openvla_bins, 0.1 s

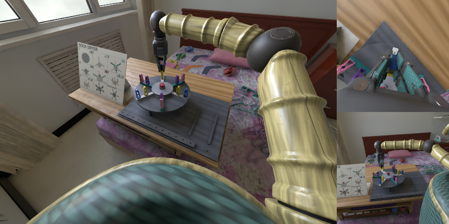R -44 -286 719, 0 65 76, 100 -3 2, 13. Camera 524, 0 -65 -76

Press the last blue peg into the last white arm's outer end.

128 128 128 128 128 128 0
